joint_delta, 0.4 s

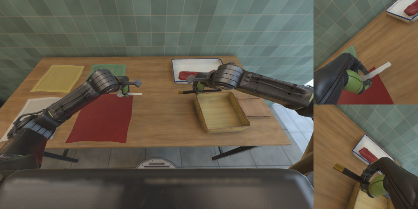R joints 71 58 -79 126 44 -78 69, 457 -200 142, 1 -1 -100, 100 2 1, 10, tips 14 34 125, 23 59 125, 7 60 125, -10 43 56, -22 41 51. L joints 44 40 -51 123 29 -93 59, 460 149 119, 1 -1 -100, -100 0 -1, 3, tips 15 -34 123, 16 -60 125, 7 -45 63, -10 -43 56, -22 -42 51. Torso joints 450. Base. Head 0 57. Camera 92 -1 585, 54 0 -84, 0 -100 0

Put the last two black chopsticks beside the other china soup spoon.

R500500500499500500499490t501515495i500492497m499493496r500500500l501499500 L500500500499500500500497t501489497i502512496m500501501r500501500l500500500 B496517500
